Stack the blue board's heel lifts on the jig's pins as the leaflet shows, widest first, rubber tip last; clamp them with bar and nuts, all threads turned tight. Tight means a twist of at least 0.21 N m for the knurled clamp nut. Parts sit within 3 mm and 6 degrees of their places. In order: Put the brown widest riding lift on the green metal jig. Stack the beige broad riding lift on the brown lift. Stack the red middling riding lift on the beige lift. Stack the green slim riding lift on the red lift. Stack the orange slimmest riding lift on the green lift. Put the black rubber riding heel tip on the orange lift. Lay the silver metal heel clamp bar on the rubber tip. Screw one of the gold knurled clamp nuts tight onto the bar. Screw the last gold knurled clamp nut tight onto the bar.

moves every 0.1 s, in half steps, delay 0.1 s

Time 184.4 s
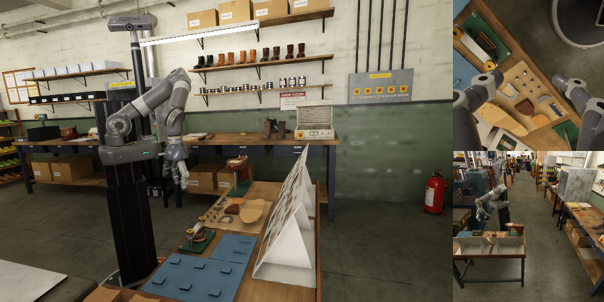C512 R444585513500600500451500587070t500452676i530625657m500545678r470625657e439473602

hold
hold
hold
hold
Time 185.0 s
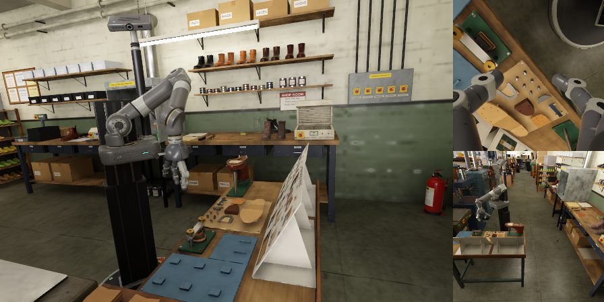C512 R444585513500600500451500587070t500452676i530625657m500545678r470625657e440473602

done
